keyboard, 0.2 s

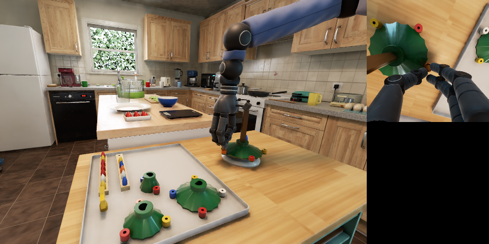R 158 234 600, -2 100 -5, -73 -5 -68, 0, tips 0 -12 176, 15 14 178, -15 7 177. Base. Camera 318, 1 26 97, 100 -3 0

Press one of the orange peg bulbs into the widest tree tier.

> thumb 0 1 0 index 0 -1 -1 middle 0 -1 1
